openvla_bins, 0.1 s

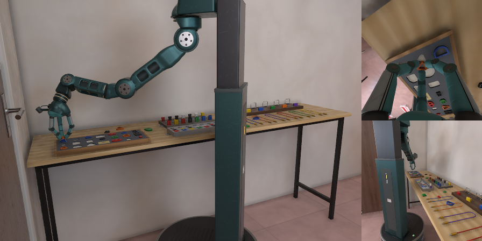R -539 67 1317, 3 97 23, 53 -21 82, 15, tips 0 -15 153, 14 8 153, -15 8 152. Base. Camera 426, -3 -97 -24

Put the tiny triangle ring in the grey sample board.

128 134 130 128 130 127 0 128 128 128 128 128 128 128 128 128 128 128 128
